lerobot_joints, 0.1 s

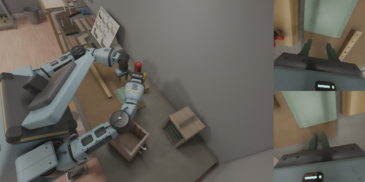R joints 132 4 -94 53 99 -92 -41, 639 -35 94, 0 0 -100, 100 -1 0, 14. L joints 131 20 -91 64 95 -93 -45, 644 144 95, 0 0 -100, -100 -1 0, 50. Torso joints 289. Base. Camera 265 -500 944, 39 47 -79, 84 -53 11
{"right_j1.pos": 132.3, "right_j2.pos": 4.2, "right_j3.pos": -94.2, "right_j4.pos": 52.9, "right_j5.pos": 98.7, "right_j6.pos": -91.9, "right_j7.pos": -40.6, "right_grip.pos": 13, "left_j1.pos": 131.2, "left_j2.pos": 20.0, "left_j3.pos": -91.4, "left_j4.pos": 64.4, "left_j5.pos": 95.4, "left_j6.pos": -93.4, "left_j7.pos": -45.1, "left_grip.pos": 45, "t1.pos": 289.2, "forward.pos": 0.0, "left.pos": 0.0, "turn_left.pos": 0.0}

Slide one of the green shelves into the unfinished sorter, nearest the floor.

{"right_j1.pos": 130.8, "right_j2.pos": 3.5, "right_j3.pos": -94.6, "right_j4.pos": 52.0, "right_j5.pos": 97.7, "right_j6.pos": -90.8, "right_j7.pos": -41.2, "right_grip.pos": 13, "left_j1.pos": 129.7, "left_j2.pos": 20.3, "left_j3.pos": -91.6, "left_j4.pos": 65.1, "left_j5.pos": 94.5, "left_j6.pos": -92.1, "left_j7.pos": -44.8, "left_grip.pos": 45, "t1.pos": 289.1, "forward.pos": -0.1, "left.pos": -0.2, "turn_left.pos": 0.0}
